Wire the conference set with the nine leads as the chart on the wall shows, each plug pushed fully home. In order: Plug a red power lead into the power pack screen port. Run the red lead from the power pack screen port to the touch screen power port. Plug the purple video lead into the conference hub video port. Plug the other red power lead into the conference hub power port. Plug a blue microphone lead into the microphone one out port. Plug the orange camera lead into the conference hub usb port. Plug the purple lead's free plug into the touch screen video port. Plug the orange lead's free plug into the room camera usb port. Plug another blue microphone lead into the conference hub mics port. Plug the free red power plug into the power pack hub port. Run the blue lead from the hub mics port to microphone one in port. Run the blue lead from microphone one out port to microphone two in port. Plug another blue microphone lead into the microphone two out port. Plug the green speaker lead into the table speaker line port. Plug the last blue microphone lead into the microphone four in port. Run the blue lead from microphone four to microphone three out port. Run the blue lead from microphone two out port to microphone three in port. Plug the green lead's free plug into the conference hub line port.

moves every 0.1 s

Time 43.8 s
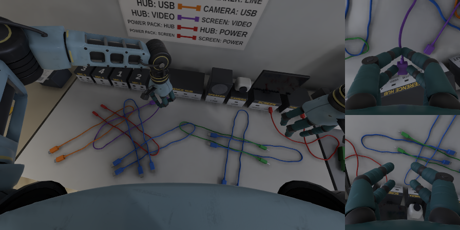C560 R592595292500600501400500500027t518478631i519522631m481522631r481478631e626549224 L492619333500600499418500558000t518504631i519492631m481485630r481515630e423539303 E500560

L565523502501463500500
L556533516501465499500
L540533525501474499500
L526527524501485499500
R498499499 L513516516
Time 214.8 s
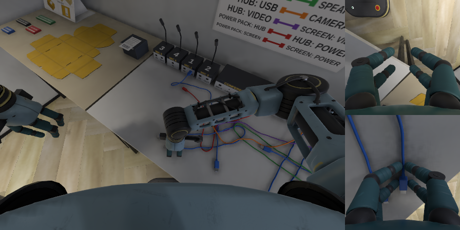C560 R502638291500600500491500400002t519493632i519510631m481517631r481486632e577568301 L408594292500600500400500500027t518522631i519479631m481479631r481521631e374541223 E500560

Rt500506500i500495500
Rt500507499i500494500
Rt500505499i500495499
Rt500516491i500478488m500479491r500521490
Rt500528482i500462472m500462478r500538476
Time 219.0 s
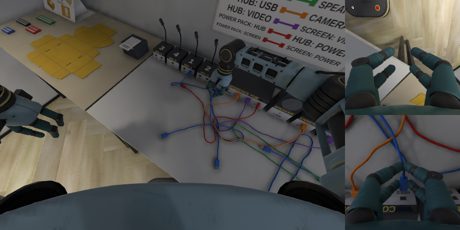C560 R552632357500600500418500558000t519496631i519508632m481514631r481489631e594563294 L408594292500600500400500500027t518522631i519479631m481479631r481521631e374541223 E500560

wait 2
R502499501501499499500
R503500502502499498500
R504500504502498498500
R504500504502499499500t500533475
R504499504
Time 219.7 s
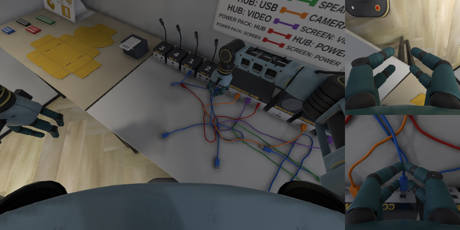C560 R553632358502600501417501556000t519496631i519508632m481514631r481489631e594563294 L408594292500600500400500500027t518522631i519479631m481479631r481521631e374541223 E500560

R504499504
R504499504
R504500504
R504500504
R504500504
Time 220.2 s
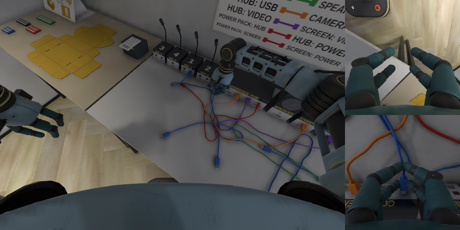C560 R555632361502600502417500556000t519496631i519508632m481514631r481489631e593563295 L408594292500600500400500500027t518522631i519479631m481479631r481521631e374541223 E500560

R504499505
R505500506
R506500507
R506500507
R507500508
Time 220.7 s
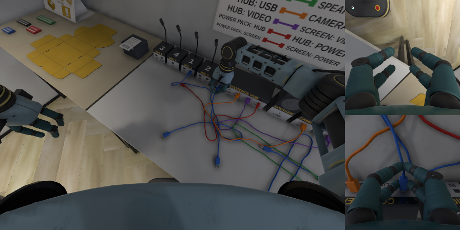C560 R556632363502600502417500556000t519496631i519508632m481514631r481489631e592564296 L408594292500600500400500500027t518522631i519479631m481479631r481521631e374542224 E500560

R507500508
hold
R505501505
hold
hold
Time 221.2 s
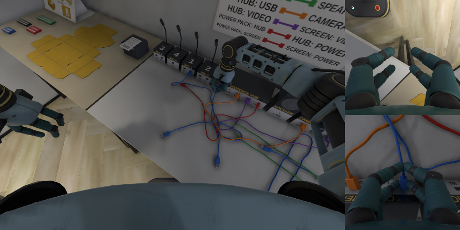C560 R557632364502600502417500556000t519497630i519507631m481514631r481489631e592564297 L408594292500600500400500500027t518522631i519479631m481479631r481521631e374542224 E500560

hold
R504501504t500531476i500456460m500456465r500544463
Rt500521485i500466474m500465477r500535476
R503501504t500499496i500491492m500487493r500511493
Rt500483500i500511499m500505500r500492500
Rt500481501i500516500m500508500r500490500
R504500502t500481502i500517502m500509501r500490500
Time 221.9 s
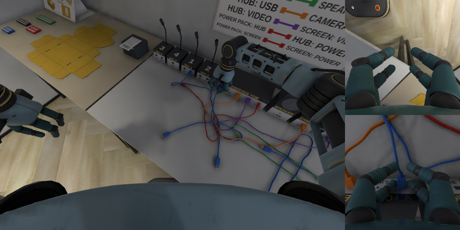C560 R557632364501600502417500556017t519484629i519517630m481519630r481481631e591563296 L408594292500600500400500500027t518522631i519479631m481479631r481521631e374541224 E500560

R503495499500500500500t499485502i500508501m500506501r500492500
R503488497499500501500t499488502m500502501r500498501
R501480493t499490502r500501500
R496473490t499500501i500497500m500497500r500504500
R489469484t500504500e510485497
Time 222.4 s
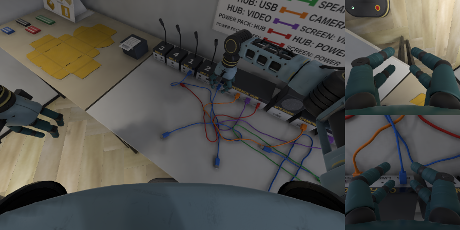C560 R556625362501600501417500556032t518473632i519521631m481521631r481478631e593561295 L408594292500600500400500500027t518522631i519479631m481479631r481521631e374541223 E500560

R483469479499497500500t500506500
R476474477499486500500t500506499
R470480478499472500500t500503499i500496499m500495499r500504499
R465486481499460500500t500508497i500487496m500487496r500513496
R461491484499453500500t500503499i500497499m500496499r500504499
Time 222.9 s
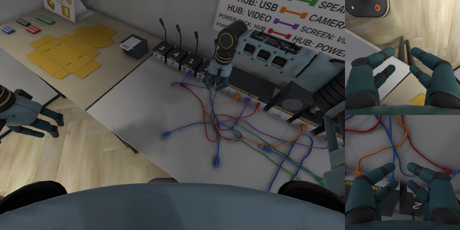C560 R544616353501600501403500526014t518482629i519513629m481513629r481487629e595557295 L408594292500600500400500500027t518522631i519479631m481479631r481521631e374541223 E500560

R459495486499450500500t500507498i500492497m500492497r500508497
R458497488500449501500t500498502i500507502m500508502r500493502e479497512
R458498489500449501500m500508502
R458499490500450501500i500508503
R458499490500450500500
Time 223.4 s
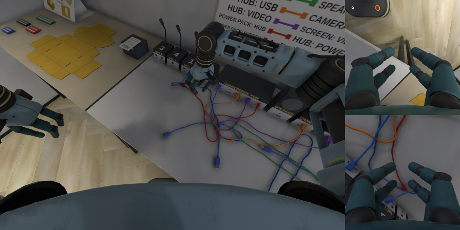C560 R526615349500600501412500452021t518481631i519518631m481519631r481481631e586556300 L408594292500600500400500500027t518522631i519479631m481479631r481521631e374541223 E500560

R458500490500451500500
R461500491500459500500
R466500492500469500500
R474499494500482501500
R481499495500491501500
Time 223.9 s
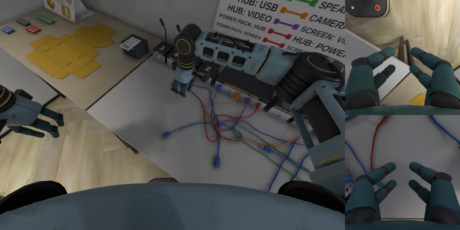C560 R511615346500600500446500416022t518481631i519519631m481519631r481481631e575557303 L408594292500600500400500500027t518522631i519479631m481479631r481521631e374541223 E500560

R489499496
hold
hold
hold
hold
B504501496
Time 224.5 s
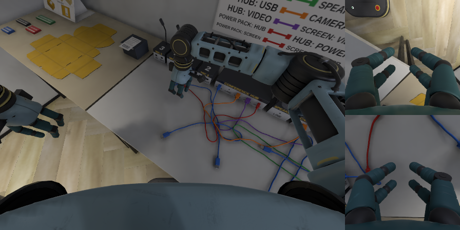C560 R508615345499600500447500415022t518481631i519519631m481519631r481481631e573557304 L408594292500600500400500500027t518522631i519479631m481479631r481521631e374541223 E500560

B514504485
B527506472
B534508465
B533507467
B522505478
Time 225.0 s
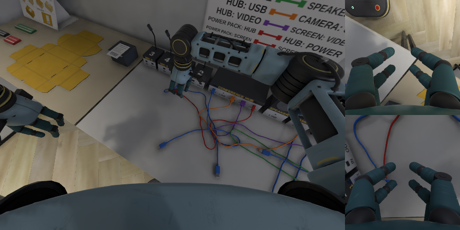C560 R508615345499600500447499415022t518481631i519519631m481519631r481481631e573557303 L408595292500600499400500500027t518522631i519479631m481479631r481521631e374541222 E500560

hold
hold
hold
hold
hold
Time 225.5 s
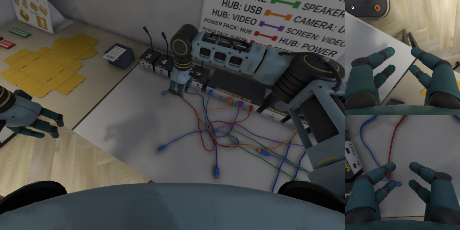C560 R508614346499600500447500415022t518481631i519519631m481519631r481481631e573557305 L408594292500600500400500500027t518522631i519479631m481479631r481521631e374541224 E500560

hold
hold
hold
hold
hold
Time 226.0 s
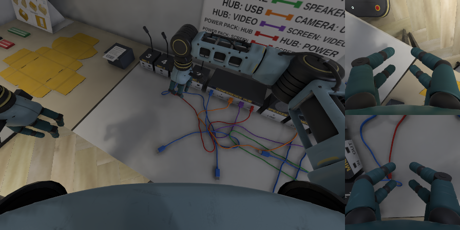C560 R508614345499600500447500415022t518481631i519519631m481519631r481481631e573557304 L408594292500600500400500500027t518522631i519479631m481479631r481521631e374541223 E500560

hold
R500500502500506500500t500505500i500495500m500496500r500504500
R498499504500514499500
R496499508500524499500t500505500i500494500m500496500r500504500
R495500511500532500500t500505500i500494500m500496500r500504500
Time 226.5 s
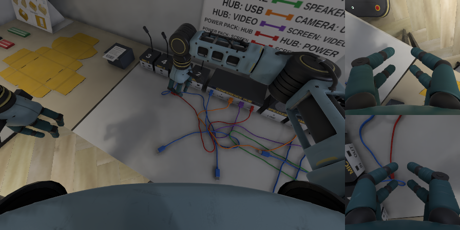C560 R508615347500600500436500423013t518486631i519515631m481516631r481484631e571557304 L408594292500600500400500500027t518522631i519479631m481479631r481521631e374541223 E500560

R493501514500540500500t500505500i500494500m500496500r500504500
R493502516500545500500t500506500i500494500m500496500r500504500
R492503516501547500500t500506500i500494500m500496500r500504500
R492505516501548500500t500505500i500494500m500496501r500504501e479501501
R492506516501548500500m500496500r500504500e477500501
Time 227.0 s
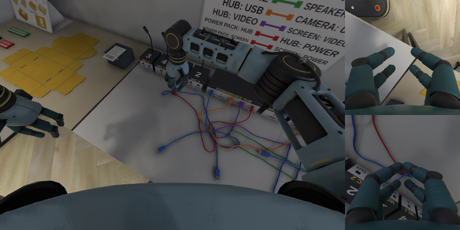C560 R504616354500600499403500478000t518494632i519507632m481510631r481490631e563558305 L408594292500600500400500500027t518522631i519479631m481479631r481521631e374541223 E500560

R493508516501548500500m500495500r500505500
R493509515501548500500t500503499m500498500r500501500
R493511514501548500500t500506497i500492496m500495498r500505498
R494512512501546500500
R495513511501541500500t500505498
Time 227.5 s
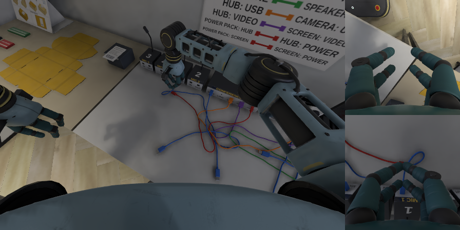C560 R501620361500600499412501547000t518495631i519507632m481507631r481493631e552560304 L408594292500600500400500500027t518522631i519479631m481479631r481521631e374541223 E500560

R496513510501527500500
R497513508501514500500
R498511505t500504498i500493497m500496498
R499508503
hold
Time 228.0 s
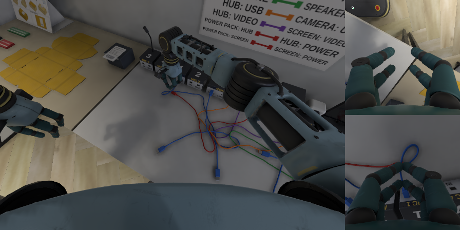C560 R499626364500600499426501567000t518494631i519506632m481506631r481493631e544562303 L408594292500600500400500500027t518522631i519479631m481479631r481521631e374541223 E500560

Ri500494497
Rt500503498
hold
hold
R502499498500492501500i500495497
R503499497500484501500t500498499i500500498m500501499r500500499
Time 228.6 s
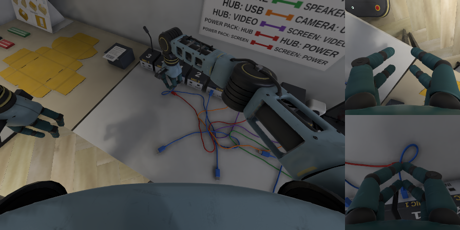C560 R499626364500600500423500564000t518494631i519507631m481506631r481493631e544562303 L408594292500600500400500500027t518522631i519479631m481479631r481521631e374541223 E500560

R504499495500473501500t500490500i500509500m500508500r500492500
R505499494500464500500t500485500i500514500m500512500r500488500
R506499493500455500500i500513501m500511501r500489501e514498502
R507500493500450500500t500494500i500508500
R508500492500447500500i500503500
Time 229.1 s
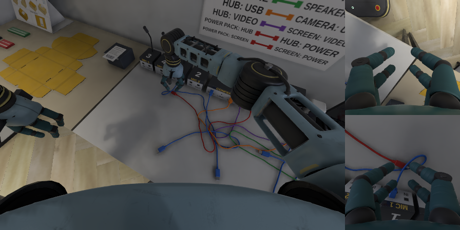C560 R501626362500600500400500509025t518479631i519520631m481519631r481482631e550562304 L408594292500600500400500500027t518522631i519479631m481479631r481521631e374541223 E500560

R508499492500446500500
R508499492500446500500t500501500
R507499493499449500500
R507499493499463500500
R506499494499480500500i500499500
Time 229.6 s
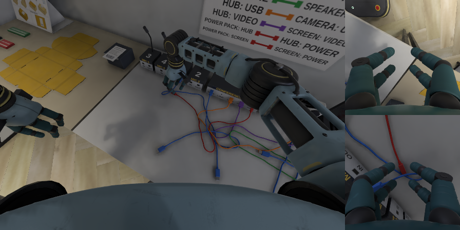C560 R504626360500600500418500442024t518480631i519521631m481519631r481481631e556562304 L408594292500600500400500500027t518522631i519479631m481479631r481521631e374541223 E500560

R505499495500493500500
R503499496
R503500497
Re501497500
hold
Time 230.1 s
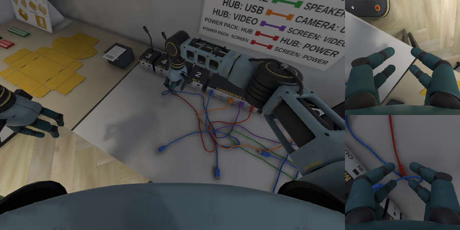C560 R505626359500600500420500440023t518480631i519520631m481519631r481481631e558562304 L408594292500600500400500500027t518522631i519479631m481479631r481521631e374541223 E500560

hold
hold
R502510498500494500500
R503520497500489500500
R503528497500488500500
